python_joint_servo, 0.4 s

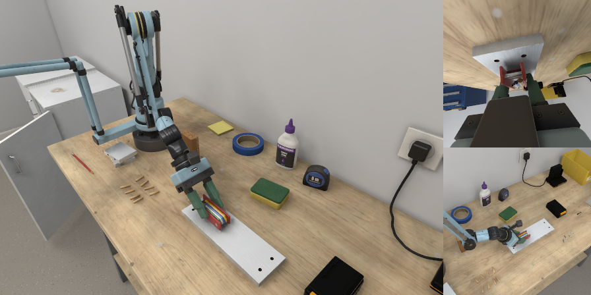R joints 18 28 159 17 48 155, 442 -97 46, 70 0 -71, 0 100 0, 40. Camera 856 -410 596, -62 54 -57, 66 75 -2
arm.servo_j([0.321, 0.486, 2.769, 0.302, 0.842, 2.701])
arm.gripper.move(0.040)

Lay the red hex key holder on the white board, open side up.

arm.servo_j([0.321, 0.537, 2.817, 0.302, 0.842, 2.700])
arm.gripper.move(0.000)
